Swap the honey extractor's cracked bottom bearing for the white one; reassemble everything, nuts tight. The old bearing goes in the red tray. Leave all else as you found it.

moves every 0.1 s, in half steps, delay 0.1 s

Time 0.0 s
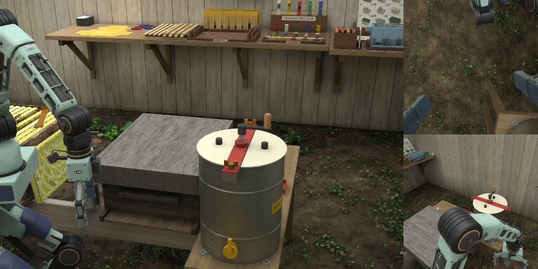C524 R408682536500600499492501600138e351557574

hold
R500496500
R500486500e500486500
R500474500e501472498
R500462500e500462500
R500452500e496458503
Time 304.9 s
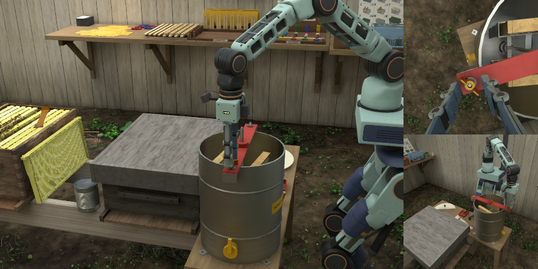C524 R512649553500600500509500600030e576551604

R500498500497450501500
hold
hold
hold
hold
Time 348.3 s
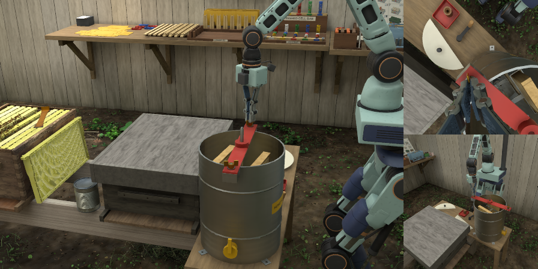C524 R534649632499600499538500407003e602525629

R502502505502620496500
R502502505502622496500
R502502505504622497500
R502502505501620498500e495504466
R501502507501622498500
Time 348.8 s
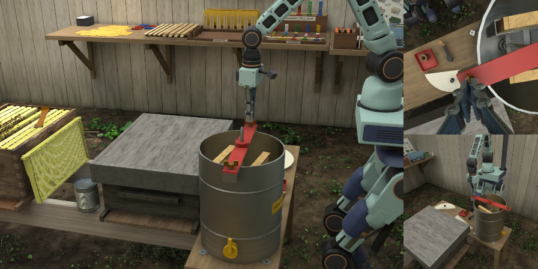C524 R534649632500600500442499418003e602525621

R501502507501622498500
R501502507501620498500
R501502507501622498500
R501502507501622498500
R501502507503620499500
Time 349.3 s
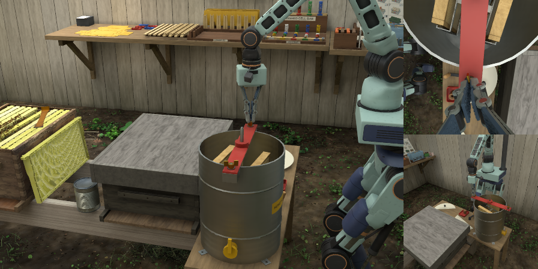C524 R534649632500600499401500516003e601527614

R501502507503620499500
R501502507503622499500
R501502507504622497500
R500500509504614497500
R500500509504594497500
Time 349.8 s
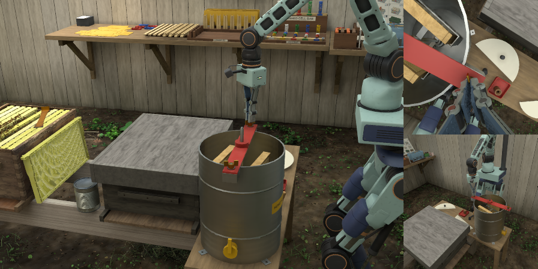C524 R534649631500600498471501596003e600529605

R500500509504574497500
R502500510503562499500
R502500510503550499500e494516468
R502500510503528499500
hold
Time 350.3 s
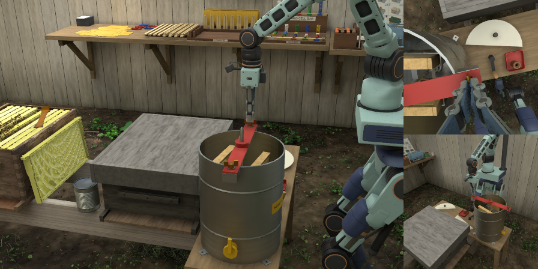C524 R534649631500600499527502596003e599532599

hold
R502500510503504499528
hold
hold
hold
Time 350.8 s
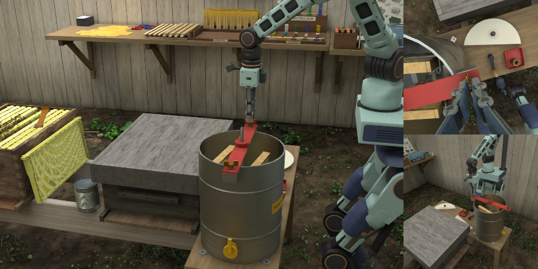C524 R534649633500600500529500596017e599532598

hold
hold
hold
hold
R500476500e509498491
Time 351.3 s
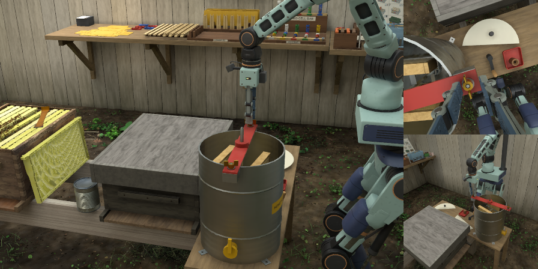C524 R534649633500600500530500596034e599533598

R498452504500496500500e518494487
R495436513500478500500
R491436527500458500500
R488456545498434499500
R485484555499416497500
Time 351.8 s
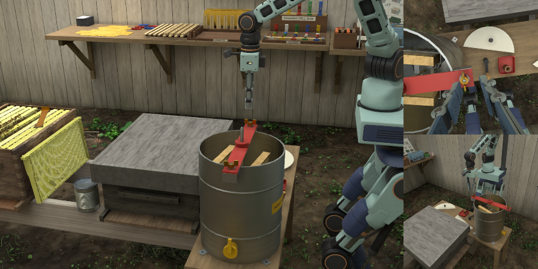C524 R532635638500600500500500600034e603528602

R482506561500408500500
R484516557500408500500
R488522554500406500500
R487528552498406499500
R487536547497406501500
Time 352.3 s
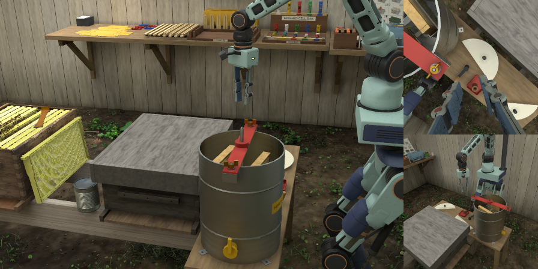C524 R528640655501600500418501557034e595530616

R489540544499406502503
R492546538499406502500
R492550534499406502500
R493554528499406502500
R494556521500406500500e476520533
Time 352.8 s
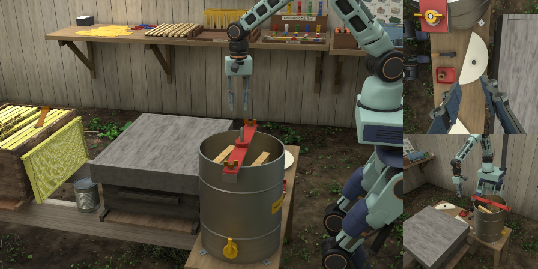C524 R525652664500600500402500480037e588534628

R495556518499406502500e476522533
R496562516499408502500e478522538
R498576517499418502500
R496590516500434500500
R497600514500460500500
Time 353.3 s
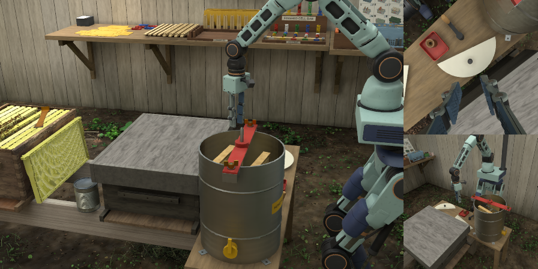C524 R524672669501600500445500417037e580543638

R497602510
R499602506
R501602503
R502604501
R500602500
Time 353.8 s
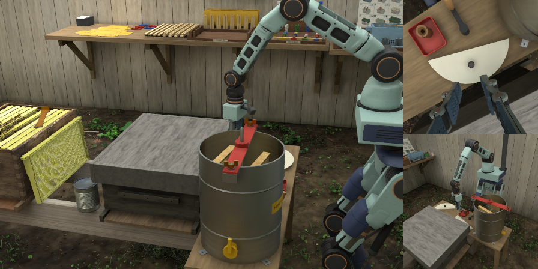C524 R523703671501600500450500413037e568560645

R503600499
R501592498
R500574500
R500550500
R500522500
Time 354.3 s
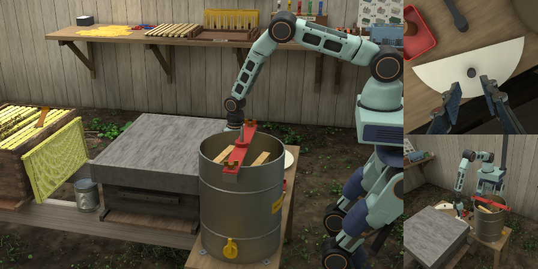C524 R523722671501600500450500413037e562577649

R500506500
hold
hold
R501522498
R499548497
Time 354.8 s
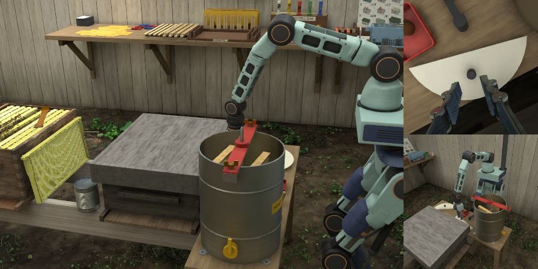C524 R523725670500600500450500413037e561580649

R499566497
R500566500
R503554499
R500536500
R500518500
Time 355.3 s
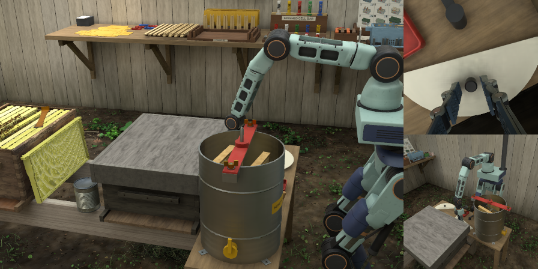C524 R523741670501600500450500413037e559593651

hold
hold
R500498500499500502463
hold
hold
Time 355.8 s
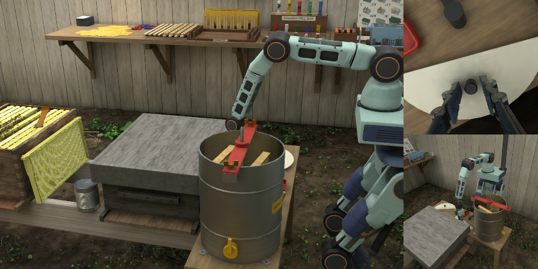C524 R523741670500600500450500413027e559593651

hold
hold
hold
hold
hold
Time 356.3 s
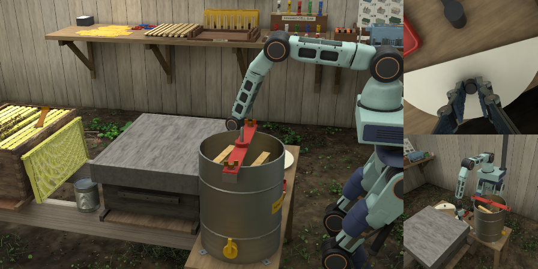C524 R523741670500600500450500413021e559593651

R500476500
R498448499
R497418501
R500402500
R499394502
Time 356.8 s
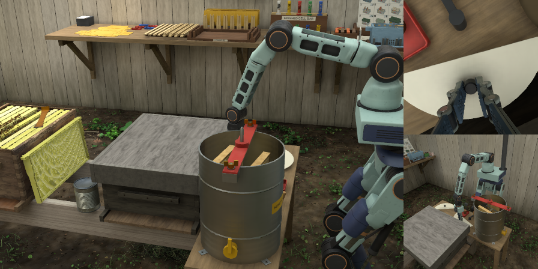C524 R523725670499600500450499413021e561579650

R499390502
R499392502501498498500e528420472
R500392500
R498394499
R497392501
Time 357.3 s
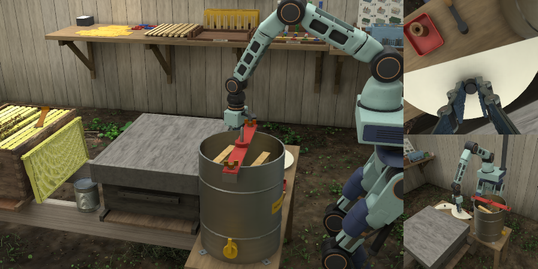C524 R523695670499600500451500413021e570556644

R499394502
R500394500
R500394500
R499394502
R497392501
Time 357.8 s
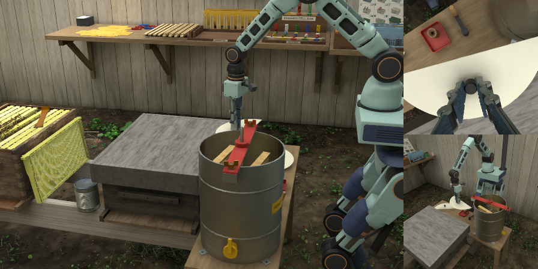C524 R523665670499600500451500413021e583540639

R496394498
R495394488
R492398476500498500500
R484408456500494500500
R479424435501494498500
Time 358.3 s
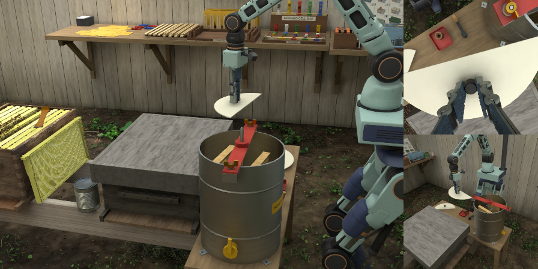C524 R522638665499600500452500412021e595530634

R476444416501492498500
R474460406498490499500
R472474400498490499500
R471480400500490500500
R471486395500490500500
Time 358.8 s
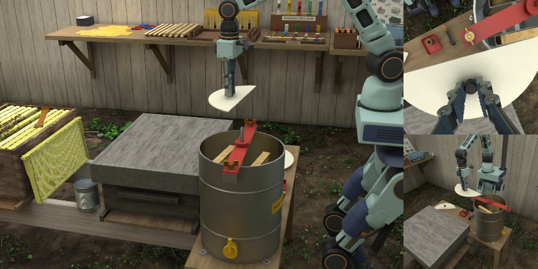C524 R515627639500600501460501408021e596528625

R471488395499490502500
R471494395497488501500
R472498398498488499500
R472506398500490500500e477522457
R473518403499490502500
